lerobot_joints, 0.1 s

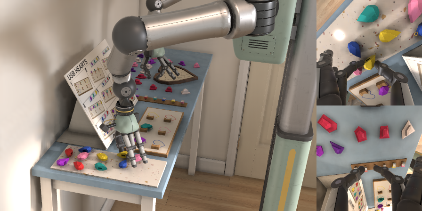R joints 78 60 -102 98 -67 0 -52, 466 -331 893, -6 14 -99, -100 1 7, 19, tips 0 -19 145, 23 103 129, 0 18 146, -23 96 135. L joints 85 36 -124 104 -57 -11 -65, 436 216 834, -4 4 -100, 76 -65 -5, 21, tips 0 20 144, 23 -89 140, 0 -18 146, -23 -86 142. Torso joints 838. Base. Camera 77 1500 1669, 17 -88 -44, -97 -22 5
{"right_j1.pos": 78.1, "right_j2.pos": 60.0, "right_j3.pos": -101.6, "right_j4.pos": 98.4, "right_j5.pos": -67.0, "right_j6.pos": -0.4, "right_j7.pos": -52.1, "right_grip.pos": 15, "right_thumb_x.pos": 0.0, "right_thumb_y.pos": -19.4, "right_thumb_z.pos": 144.6, "right_index_x.pos": 23.0, "right_index_y.pos": 102.8, "right_index_z.pos": 128.9, "right_middle_x.pos": 0.0, "right_middle_y.pos": 17.6, "right_middle_z.pos": 146.4, "right_ring_x.pos": -23.0, "right_ring_y.pos": 95.7, "right_ring_z.pos": 135.1, "left_j1.pos": 85.2, "left_j2.pos": 36.0, "left_j3.pos": -124.4, "left_j4.pos": 103.6, "left_j5.pos": -57.3, "left_j6.pos": -11.1, "left_j7.pos": -64.9, "left_grip.pos": 17, "left_thumb_x.pos": 0.0, "left_thumb_y.pos": 20.3, "left_thumb_z.pos": 144.5, "left_index_x.pos": 23.0, "left_index_y.pos": -88.6, "left_index_z.pos": 139.8, "left_middle_x.pos": 0.0, "left_middle_y.pos": -18.3, "left_middle_z.pos": 146.0, "left_ring_x.pos": -23.0, "left_ring_y.pos": -86.3, "left_ring_z.pos": 141.8, "t1.pos": 838.1, "forward.pos": 0.0, "left.pos": 0.0, "turn_left.pos": 0.0}

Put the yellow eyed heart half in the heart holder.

{"right_j1.pos": 78.1, "right_j2.pos": 60.1, "right_j3.pos": -101.6, "right_j4.pos": 98.4, "right_j5.pos": -67.0, "right_j6.pos": -0.4, "right_j7.pos": -52.1, "right_grip.pos": 16, "right_thumb_x.pos": 0.0, "right_thumb_y.pos": -19.6, "right_thumb_z.pos": 144.6, "right_index_x.pos": 23.0, "right_index_y.pos": 102.5, "right_index_z.pos": 129.4, "right_middle_x.pos": 0.0, "right_middle_y.pos": 18.2, "right_middle_z.pos": 146.2, "right_ring_x.pos": -23.0, "right_ring_y.pos": 99.7, "right_ring_z.pos": 131.5, "left_j1.pos": 86.8, "left_j2.pos": 36.4, "left_j3.pos": -122.8, "left_j4.pos": 105.9, "left_j5.pos": -59.7, "left_j6.pos": -10.4, "left_j7.pos": -60.2, "left_grip.pos": 5, "left_thumb_x.pos": 0.0, "left_thumb_y.pos": 11.3, "left_thumb_z.pos": 141.0, "left_index_x.pos": 23.0, "left_index_y.pos": -82.6, "left_index_z.pos": 142.8, "left_middle_x.pos": 0.0, "left_middle_y.pos": -2.8, "left_middle_z.pos": 140.1, "left_ring_x.pos": -23.0, "left_ring_y.pos": -88.8, "left_ring_z.pos": 140.6, "t1.pos": 838.1, "forward.pos": 0.0, "left.pos": 0.1, "turn_left.pos": 0.0}
